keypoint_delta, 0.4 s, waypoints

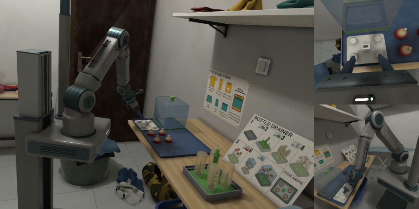R -45 546 1532, 54 82 20, 36 -1 -93, 66. Base. Camera 625, 4 29 96, 99 -12 0

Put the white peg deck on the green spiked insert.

R514515504506497489495499520 B500500500
